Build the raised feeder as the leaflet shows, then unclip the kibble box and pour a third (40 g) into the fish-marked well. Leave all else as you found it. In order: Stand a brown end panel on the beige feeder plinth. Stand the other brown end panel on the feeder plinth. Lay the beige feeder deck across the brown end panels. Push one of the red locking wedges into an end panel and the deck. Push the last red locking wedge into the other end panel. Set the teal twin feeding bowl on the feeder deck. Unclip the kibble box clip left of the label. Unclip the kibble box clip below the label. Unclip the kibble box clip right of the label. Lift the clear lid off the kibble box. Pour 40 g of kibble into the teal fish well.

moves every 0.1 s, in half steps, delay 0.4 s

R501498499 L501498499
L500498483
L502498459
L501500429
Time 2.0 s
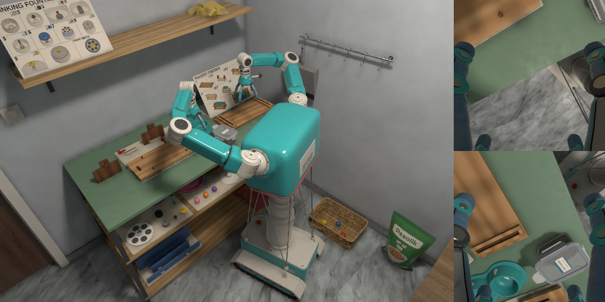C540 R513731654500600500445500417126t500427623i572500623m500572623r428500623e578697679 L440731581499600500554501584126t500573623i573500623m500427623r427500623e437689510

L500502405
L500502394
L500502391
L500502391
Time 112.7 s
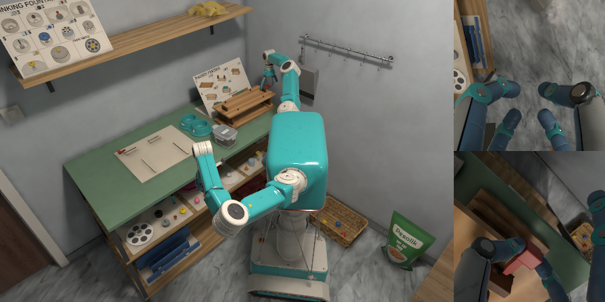C540 R557760733502600503563501422017t500485623i576500622m500515623r425500622e579703664 L464736467499600500600501491029t500521623i521500623m500479623r479500623e488699401

R493502496
R493502496500500500500
R493500493
R493498493499500504500
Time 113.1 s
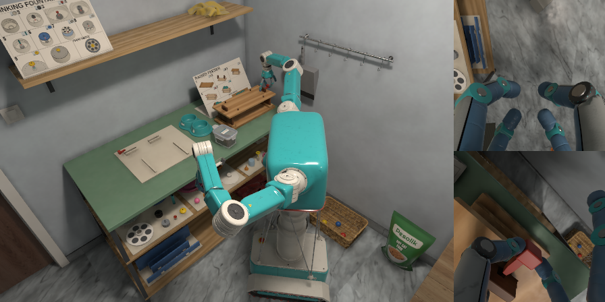C540 R555760733507599510564503423017t500485623i576500622m500515623r425500622e582701662 L464736467499600500600501491029t500521623i521500623m500479623r479500623e488699401

R493498493496500507500
R494500494494500508500
R494500494493500507500
R493500493494500506500
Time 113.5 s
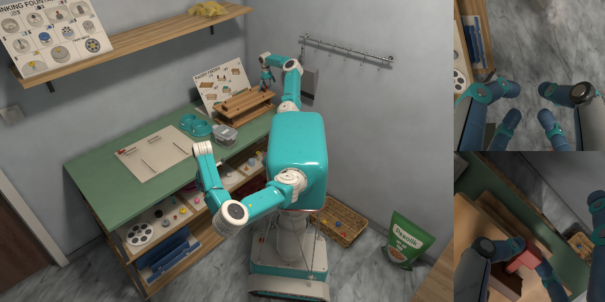C540 R553761732508599511564503423017t500485623i576500622m500515623r425500622e582700662 L464736467499600500600501491029t500521623i521500623m500479623r479500623e488699401

R493498493
R493498493
R493498493499500501500
R493498493
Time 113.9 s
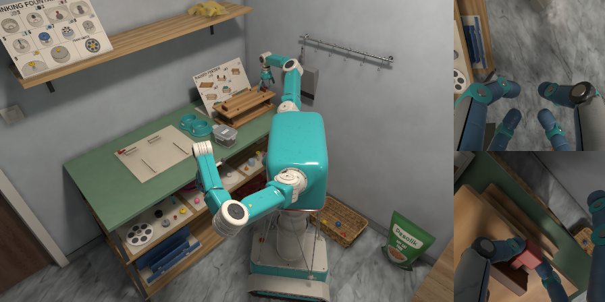C540 R551761730502600506564503423017t500485623i576500622m500515623r425500622e582701662 L464736467499600500600501491029t500521623i521500623m500479623r479500623e488699401

R493498493
R493498493500500503500
R492498494
R493498496
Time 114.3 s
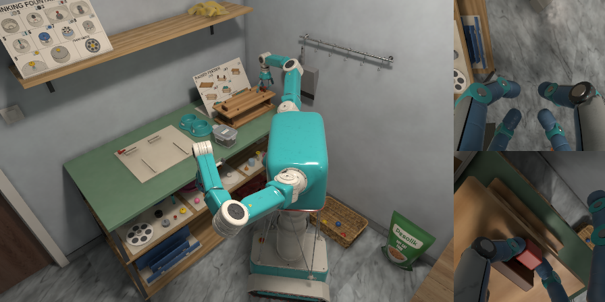C540 R549762729501600505564503423017t500485623i576500622m500515623r425500622e582700662 L464736467499600500600501491029t500521623i521500623m500479623r479500623e488699401

R494498494
hold
hold
hold
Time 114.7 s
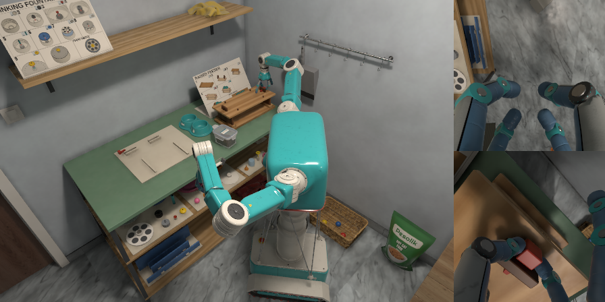C540 R548762727500600505564504423017t500485623i576500622m500515623r425500622e583700662 L464736467499600500600501491029t500521623i521500623m500479623r479500623e488699401

hold
Rt500509496m500489495
Rt500503499m500496499
Rt500499500m500501500
Rt500498500m500502500
R500498500t500497499m500503499
Rt500496500m500504500
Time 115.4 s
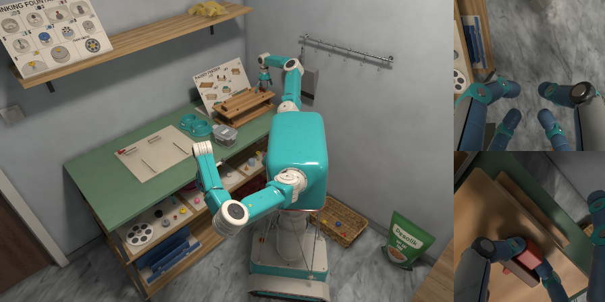C540 R547762727500600505564504423017t500485623i576500622m500516623r425500622e583700662 L464736467499600500600501491029t500521623i521500623m500479623r479500623e488699401

Rt500494500i510500495m500504500r491500496
Rt500494500i515500491r484500491
Ri514500491r487500493
Rt500497500i512500491r489500493
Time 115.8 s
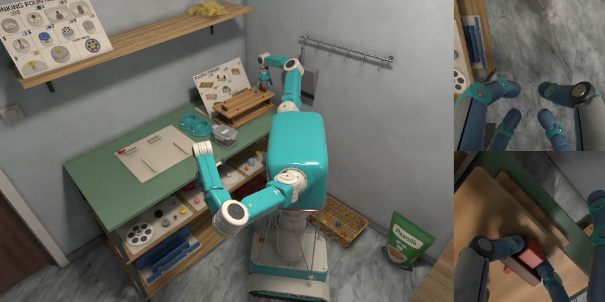C540 R547762727500600505564504423022t500483623i576500622m500518623r425500622e583700662 L464736467499600500600501491029t500521623i521500623m500479623r479500623e488699401

Rr492500494
Ri506500495m500499500r494500495
Rt500504499i501500499m500494498r498500498
Ri495500504r501500501
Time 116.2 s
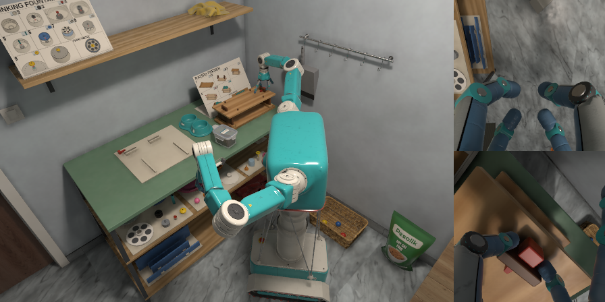C540 R547762727500600505564504423032t500477623i588500615m500522623r413500615e583700662 L464736467499600500600501491029t500521623i521500623m500479623r479500623e488699401

Rt500504499r503500502
R503496500i495500504m500499500
R506486503t500499501i505500496m500506502r496500496
R510474507i506500495
